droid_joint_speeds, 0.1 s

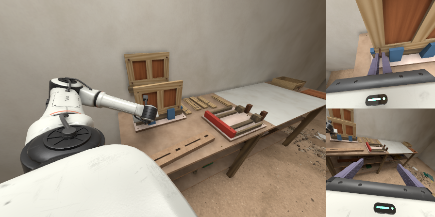R joints 13 59 50 120 -67 93 -22, 375 -336 420, 65 66 -38, 75 -64 18, 128. L joints 72 98 -96 127 -149 92 119, 311 618 105, 14 76 -64, 98 -18 0, 11. Torso joints 402. Base. Head 57 33. Camera 119 74 541, 46 70 -55, 84 -55 0

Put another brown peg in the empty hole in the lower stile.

[0.00, 0.00, 0.00, 0.01, 0.00, 0.00, 0.01, 0.00, 0.00, 0.00, 0.00, 0.00, 0.00, -0.01, 0.00, 0.80, 0.000, 0.000, 0.000, 0.00, 0.00, 0.00]
